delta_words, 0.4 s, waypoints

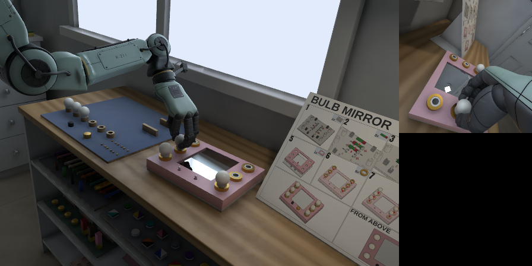R -15 421 842, 0 100 1, 62 0 -79, 25, tips 19 32 148, 31 76 151, 7 76 150, -13 51 67. Base. Camera 498, 4 43 90, 100 -9 0

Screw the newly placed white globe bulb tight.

R away 1 cw 21 close 1t500499500i500501500m500501500r500500500 B500500500
